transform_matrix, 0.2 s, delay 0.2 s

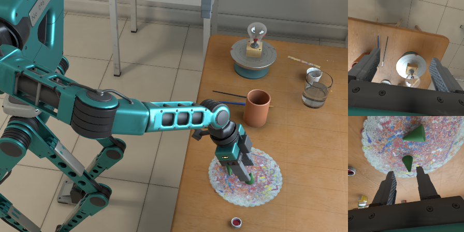R 659 -192 59, 47 -3 -88, 14 99 4, 40. L 497 224 270, 0 0 -100, 0 100 0, 94. Camera 598 -942 1039, -12 67 -73, 99 17 0
right matrix: -0.872 0.136 0.470 0.659 0.138 0.990 -0.030 -0.192 -0.469 0.038 -0.882 0.059; gripper: 0.040
left matrix: -1.000 0.000 0.000 0.497 0.000 1.000 0.000 0.224 0.000 0.000 -1.000 0.270; gripper: 0.094

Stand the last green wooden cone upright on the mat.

right matrix: -0.852 0.404 0.333 0.651 0.397 0.913 -0.091 -0.190 -0.341 0.055 -0.939 0.070; gripper: 0.036
